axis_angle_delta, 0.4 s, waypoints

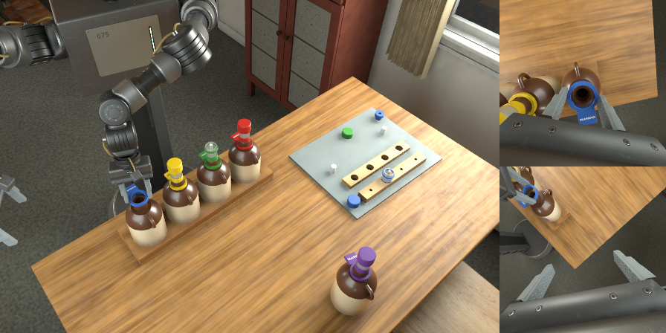R 601 -394 389, 6 25 -97, 97 -26 0, 110. L 521 -115 228, 20 -4 -98, -16 -99 0, 55. Base. Camera 1336 -128 1234, -59 27 -76, 41 91 0

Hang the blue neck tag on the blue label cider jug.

right position: 0.0 0.0 0.0; rotation: 0.07 -1.00 -0.03 0.1
left position: -0.1 0.0 -1.1; gripper: 4.9
base: 0.0 0.0 0.0
